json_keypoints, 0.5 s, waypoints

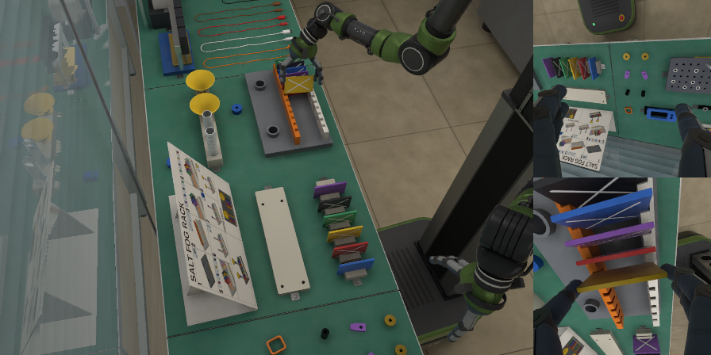R 342 -555 119, 11 19 -98, -97 23 -6, 101, tips 0 -57 146, 12 54 147, -12 69 147. L 367 338 372, 10 -26 -96, 24 94 -23, 126, tips 0 75 145, 12 -74 147, -12 -74 147. Base. Camera 807 560 1299, -17 -54 -83, -95 30 0
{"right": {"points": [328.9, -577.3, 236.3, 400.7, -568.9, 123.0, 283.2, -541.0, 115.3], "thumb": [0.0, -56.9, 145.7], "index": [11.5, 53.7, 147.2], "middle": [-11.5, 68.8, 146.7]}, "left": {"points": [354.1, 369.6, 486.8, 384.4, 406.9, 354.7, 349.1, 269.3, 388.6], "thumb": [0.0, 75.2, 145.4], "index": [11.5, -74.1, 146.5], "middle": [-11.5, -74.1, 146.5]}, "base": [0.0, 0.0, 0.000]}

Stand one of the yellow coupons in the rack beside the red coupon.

{"right": {"points": [342.7, -570.4, 215.8, 398.9, -558.3, 97.8, 295.1, -536.3, 98.4], "thumb": [0.0, -39.5, 146.6], "index": [11.5, 28.3, 146.3]}, "left": {"points": [354.2, 369.9, 486.6, 384.5, 407.1, 354.6, 349.2, 269.4, 388.6]}, "base": [0.0, 0.1, 0.000]}
